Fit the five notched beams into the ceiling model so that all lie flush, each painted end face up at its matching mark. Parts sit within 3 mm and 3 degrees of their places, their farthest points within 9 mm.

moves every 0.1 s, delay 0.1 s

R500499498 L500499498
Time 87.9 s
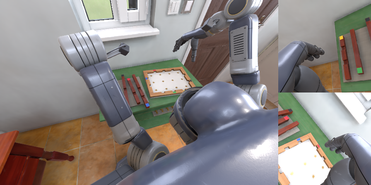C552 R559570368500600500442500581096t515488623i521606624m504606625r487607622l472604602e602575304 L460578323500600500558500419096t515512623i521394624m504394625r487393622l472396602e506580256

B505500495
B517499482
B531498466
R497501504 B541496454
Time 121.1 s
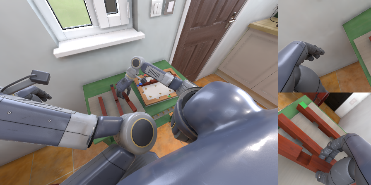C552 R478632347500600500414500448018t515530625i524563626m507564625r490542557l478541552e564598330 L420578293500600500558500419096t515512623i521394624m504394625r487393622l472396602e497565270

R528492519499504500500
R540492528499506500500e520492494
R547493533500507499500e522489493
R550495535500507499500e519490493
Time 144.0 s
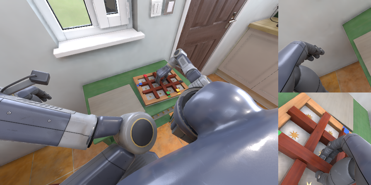C552 R544643388498600498407498465019t515530624i524564625m507563625r490542556l478542551e577589327 L420578293500600500558500419096t515512623i521394624m504394625r487393622l472396602e497565269

Rt500504499i500498499m500498499
Rt500499500i500501500m500501500r500499500
Rt500498500i500502500m500502500r500499500
Rt500497500i500503500m500503500
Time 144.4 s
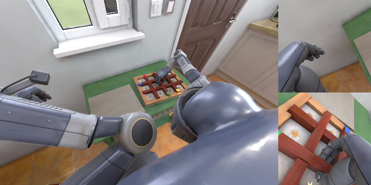C552 R545644388498600498407498464021t515529624i524565625m507565626r490542556l478542551e577590327 L420578293500600500558500419096t515512623i521394624m504394625r487393622l472396602e497565270

Rt500496500i500504500m500504500
Rt500495500i500505500m500506500r500499502l501498502
Rr500499506l501498505
Rr500499505l500499504
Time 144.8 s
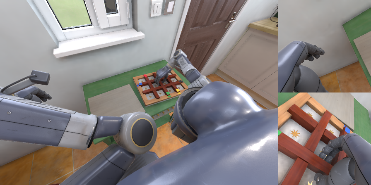C552 R545644388498600498407498464029t515525624i524569625m507569626r490541556l478542551e577590327 L420578293500600500558500419096t515512623i521394624m504394625r487393622l472396602e497565269

R499498498l500499506
R499496498r500500505
R500492498t500496500i500504500m500503500l501499504
R500482499t500488500i500512500m500512500r500500504
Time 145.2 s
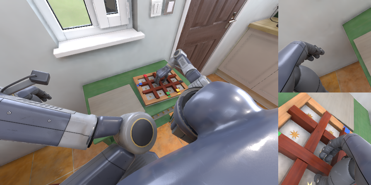C552 R544643388498600498407498465034t515523624i524571625m507572626r490540563l478539558e577590327 L420578293500600500558500419096t515512623i521394624m504394625r487393622l472396602e497565269

R500471497t500488500
R504460490e514488495
R508454484i500503500e519487490
R510458477500500501500e520492486
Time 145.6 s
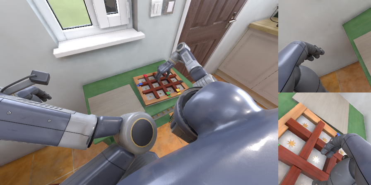C552 R546629386498600499407498464057t515511624i524582625m507583626r490540566l479539559e581586326 L420578293500600500558500419096t515512623i521394624m504394625r487393622l472396602e497565269

R511466475e521491484
R508478481e516491488
R504489489e509493494
R501496495
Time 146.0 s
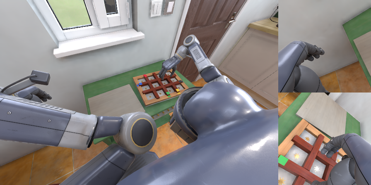C552 R549617378497600499407497464058t515510624i524583626m507584626r490540566l479539559e589582320 L420578293500600500558500419096t515512623i521394624m504394625r487393622l472396602e497565270

hold
hold
hold
hold
